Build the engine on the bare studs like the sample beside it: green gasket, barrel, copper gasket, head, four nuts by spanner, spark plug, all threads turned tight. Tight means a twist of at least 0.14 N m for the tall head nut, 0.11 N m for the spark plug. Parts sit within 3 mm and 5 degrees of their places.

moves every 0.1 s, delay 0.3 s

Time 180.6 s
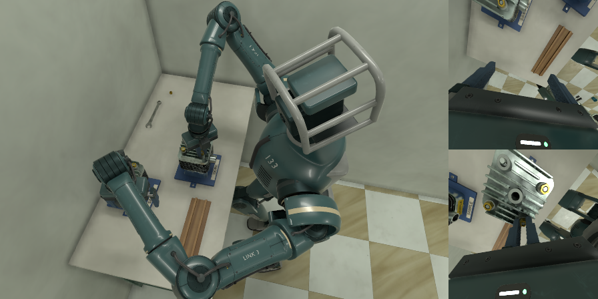C557 R483706380500600500586500550012e501616445 L439685324500600500600500502110e488649269

hold
hold
R500500499500499500510
R500500499500500500509
R500500500500500500500
hold
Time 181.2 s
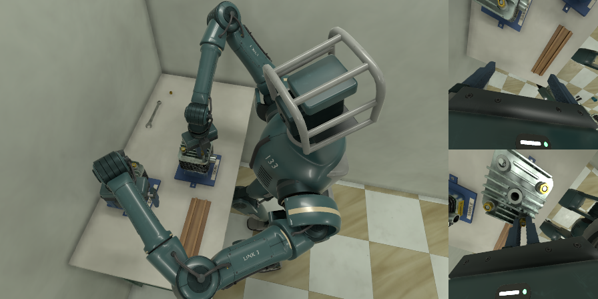C557 R483706380500600500587500550014e501616445 L439685324500600500600500502110e488649269

hold
hold
R501500499499500500488
hold
R500499499
hold
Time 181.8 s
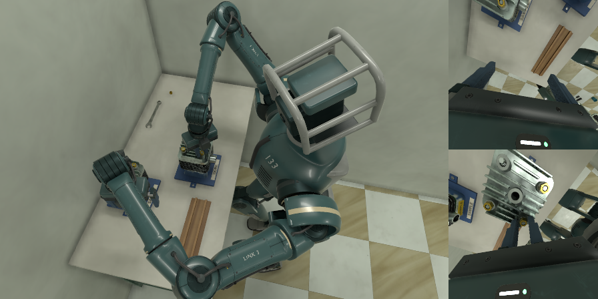C557 R483706380500600500587500550021e501616445 L439685324500600500600500502110e488649269

R500499499500501500496
R500499499500507500500
R500499499500514500500
R500499499500511500500
R500499499500504500500
R500499499500501500500
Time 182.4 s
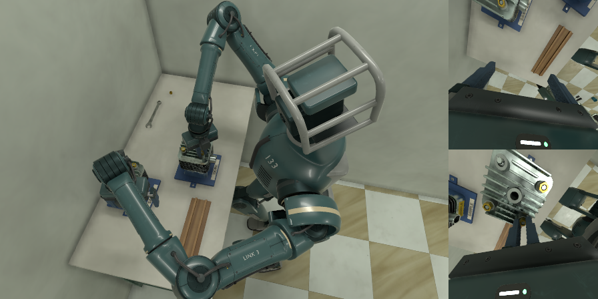C557 R483706380500600499589500546012e501615445 L439685324500600500600500502110e488649269

hold
R500499499500500500513
hold
hold
hold
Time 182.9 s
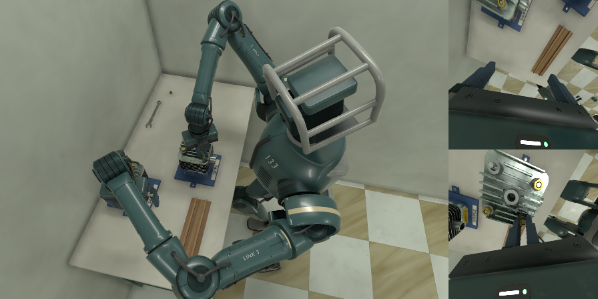C557 R483706380500600499593500537012e502615444 L439685324500600500600500502110e488649269

hold
hold
R500494500
R499488503500498500500
R493484518500489500500
R487484535500478500500
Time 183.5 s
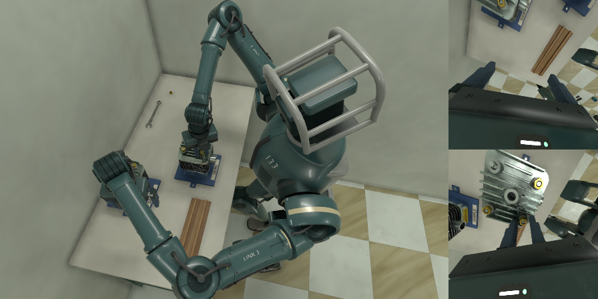C557 R483705380500600499593500537025e502614444 L439685324500600500600500502110e488649269

R481491549500471499500
R478498557500468499500e511538553
R477504559500466500500e513542550
R477507560500466500500e514545543
R477510559501466500500e515541534
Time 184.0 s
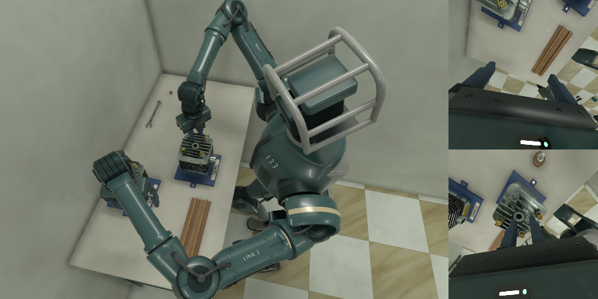C557 R476699397501600499574500567025e507620460 L439685324500600500600500502110e488649269

R476514559501466501500e517533526
R476517558500466501500e515532521
R477520557500466500500e513530517
R478522556501467500500e509523511
R478523556501467501500e508517508
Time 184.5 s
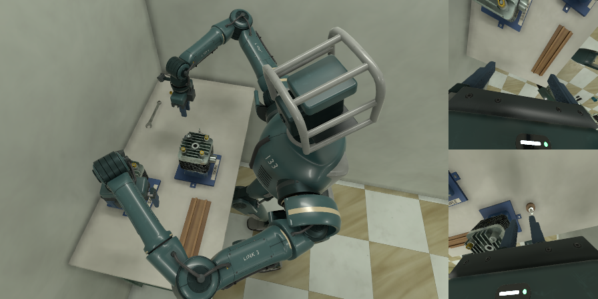C557 R463704429500600499519501598025e515643482 L439685324500600500600500502110e488650269

R478525555500466501500e504514505
R477527555500466501500e500510502
R477527554500466501500
R478527553500466501500
R478528551500467501500
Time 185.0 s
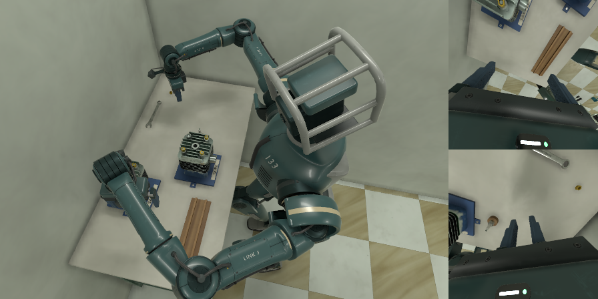C557 R451716460501600499457501590025e520655488 L439685324500600500600500502110e488649269

R478528549500468501500
R480525544500471501500
R483521538501475501500
R485518532501478501500
R486516525500482501500
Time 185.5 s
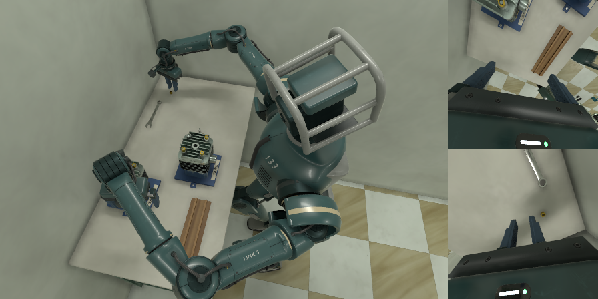C557 R439732489501600499412501548025e514660486 L439685324500600500600500502110e488649269

R491510514500490501500
hold
hold
hold
R499508497500496500500
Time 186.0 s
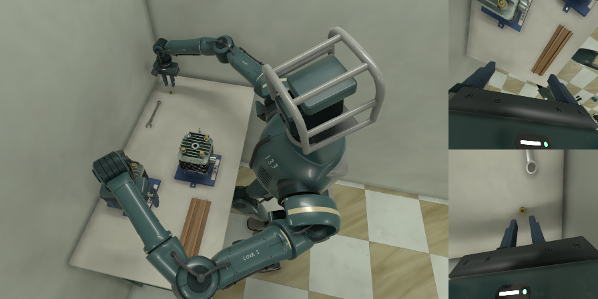C557 R433740502501600500402501519025e503667479 L439685324500600500600500502110e488649269

R499515493500492500500
R499516493500492501500
R500515496500493501500
R500514499500496500500
R499511499
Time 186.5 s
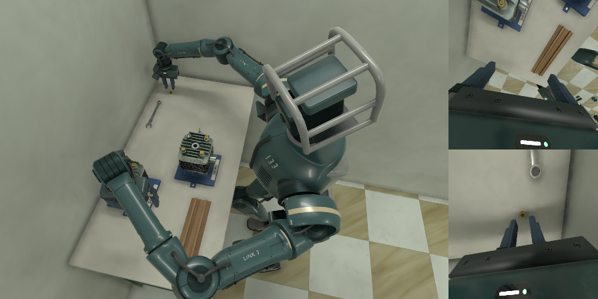C557 R433744500500600500401500512025e502669479 L439685324500600500600500502110e488649269

R499506499
hold
hold
hold
hold
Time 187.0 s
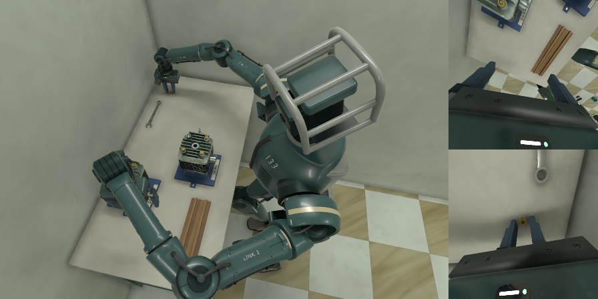C557 R433749499500600500400500507025e501672478 L439685324500600500600500502110e488649269

R501501501
R501503501
R500505500
R500506500
R500506500
R500505500
R500500500500500500503
R500500500500500500503
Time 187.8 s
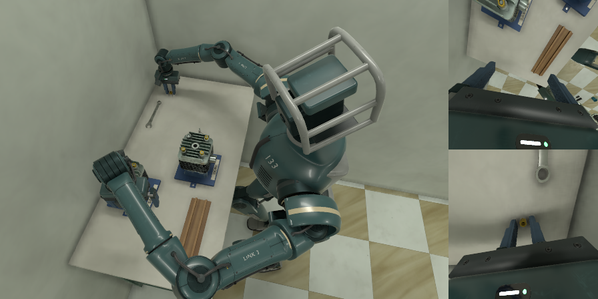C557 R433751500500600500400500507025e501673478 L439685324500600500600500502110e488649269

hold
hold
hold
hold
R500500500500499500480
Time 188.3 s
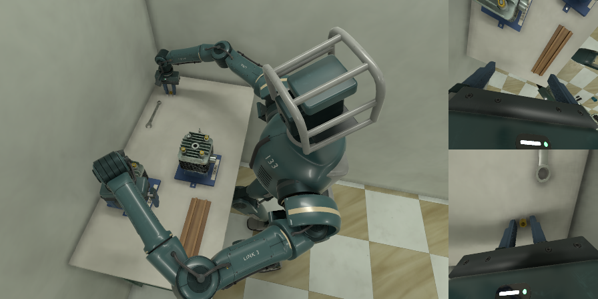C557 R433751500500600500400500507028e501673478 L439685324500600500600500502110e488649269

hold
hold
hold
hold
R500500500500500500496
hold
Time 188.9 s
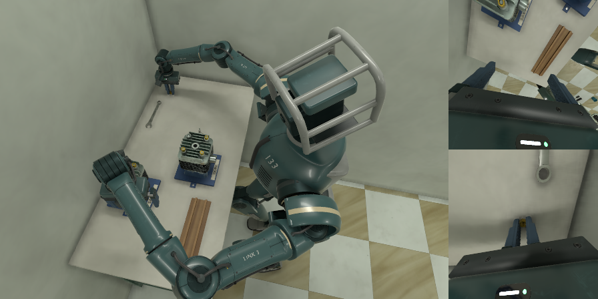C557 R433751500500600500400500506012e501673478 L439685324500600500600500502110e488649269

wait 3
R500493500
R501486497500499500500
R505479485500489500500
R511474471500477500500
R514472460500470500500
R517472453500467499500
R518473450500466499500
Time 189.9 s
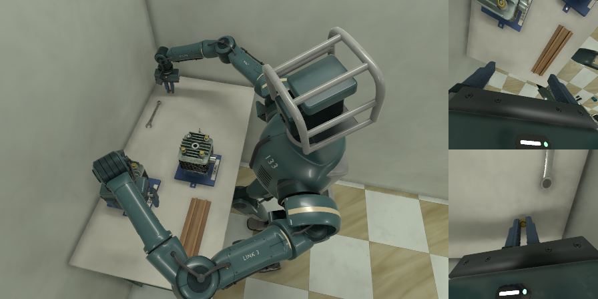C557 R435744495500600500400500494012e505669480 L439685324500600500600500502110e488649269

R518474450499466500500
R518475450499466499500e508491503
R517475449499466499500e502491500
R517475448499466499500e500491499
R518476448499466499500e497489497
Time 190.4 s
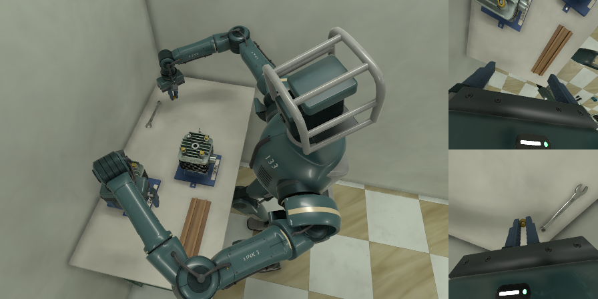C557 R444729469499600500423499436012e516662487 L439685324500600500600500502110e488649269

R518477449500466500500
R518477449500466500500
R518476448499466499500
R517477449499466499500
R517478451500467499500
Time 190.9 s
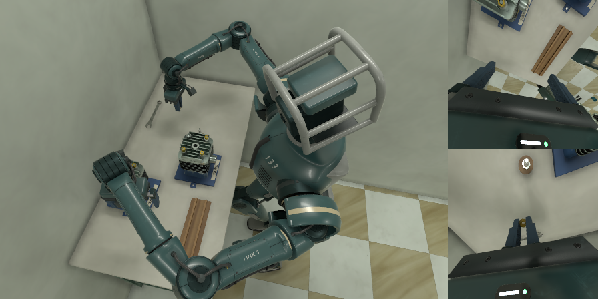C557 R454716441499600500478500403012e516657486 L439685324500600500600500502110e488650269

R516479454500469499500e481481482
R514482460499474500500
R512485466499478500500
R510487469499480500500
R509488473500482500500
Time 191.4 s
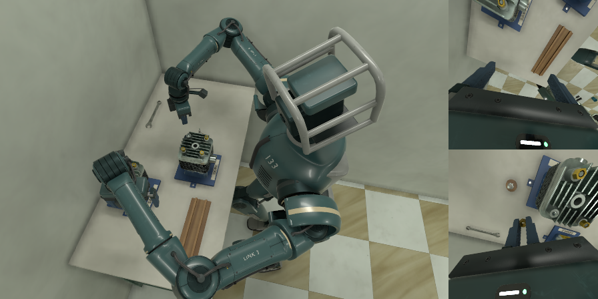C557 R464703414500600500539500408012e506649478 L439685324500600500600500502110e488649269

R506493484500489499500
R502498495
R500500500
hold
R500501500
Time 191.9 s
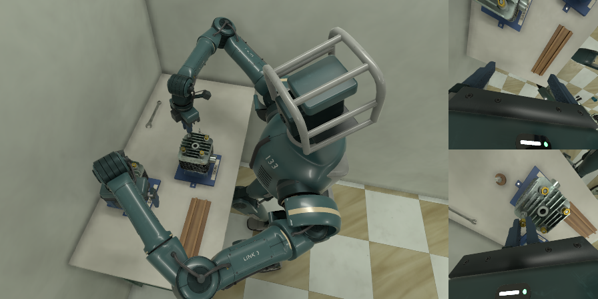C557 R469698401500600500565500424012e499644470 L439685324500600500600500502110e488649269

R499508500
R499515500
R499513500
R500508500
R500504500500500501500
hold
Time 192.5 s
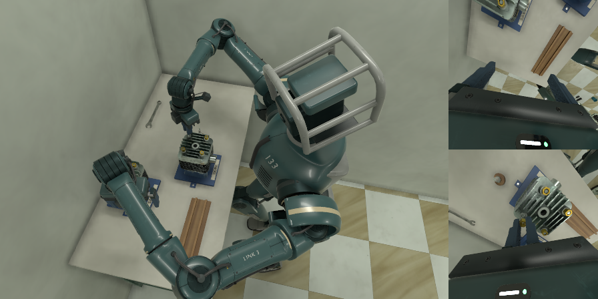C557 R469701401501600499564499423012e499645470 L439685324500600500600500502110e488649269

hold
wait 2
R500501500
R500502500
R501504500
R501506500
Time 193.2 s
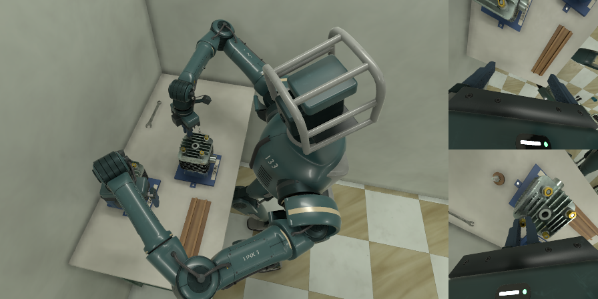C557 R469703401500600499564500423012e498646471 L439685324500600500600500502110e488649269

R500506500
R500506500e500499499
hold
R500500500
hold
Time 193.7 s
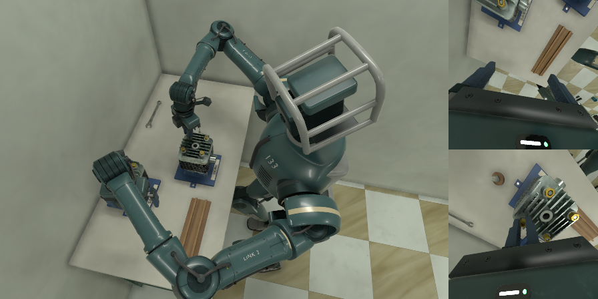C557 R469705401499600499564500423012e498647471 L439685324500600500600500502110e488649269

hold
hold
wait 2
R500500500500524499500
R500500500500549499500
R500500500500557500500
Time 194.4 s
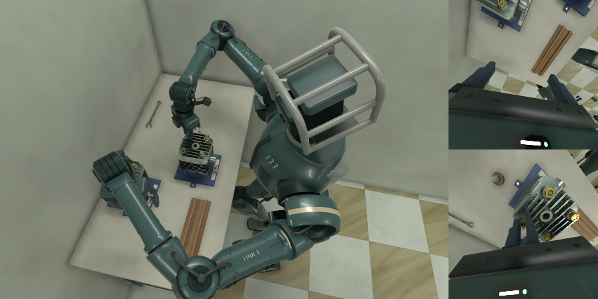C557 R469705401500600499564500423012e498646471 L439685324500600500600500502110e488650269

R500500500501557500500
R500500500501556500500e501491497
R500500500501556500500
R500500500501557500500
R500500499501558500500e502491498
